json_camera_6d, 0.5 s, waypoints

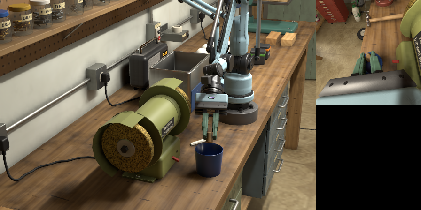R 149 85 1430, -10 88 -46, -99 -4 13, 17. Camera 747, -2 -93 -38
{"arm": {"position": [0.149, 0.085, 1.430], "rotation": [-0.099, -0.469, -0.878, -0.990, -0.040, 0.133], "gripper": 0.017}}

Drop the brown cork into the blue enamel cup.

{"arm": {"position": [0.149, 0.107, 1.438], "rotation": [-0.099, -0.466, -0.879, -0.990, -0.040, 0.132], "gripper": 0.014}}
